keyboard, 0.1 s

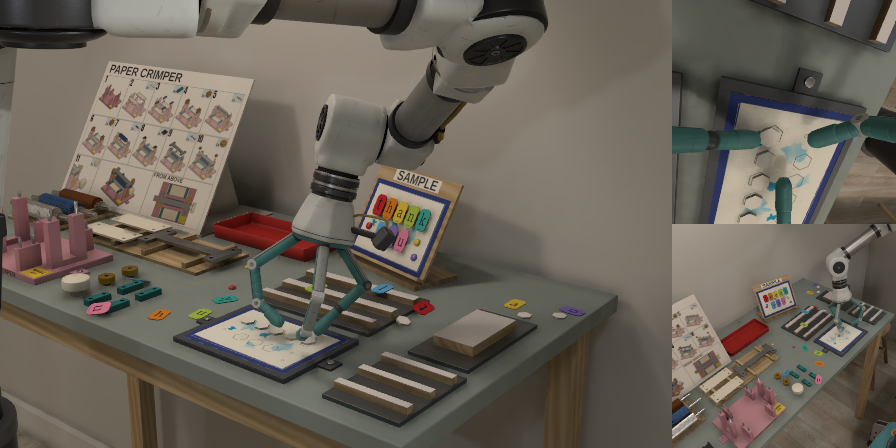R -54 506 1098, -24 95 -18, -77 -30 -56, 46, tips 0 -29 167, 26 15 167, -26 14 167. Base. Camera 510, 0 29 96, 100 0 0

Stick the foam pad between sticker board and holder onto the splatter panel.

> f1
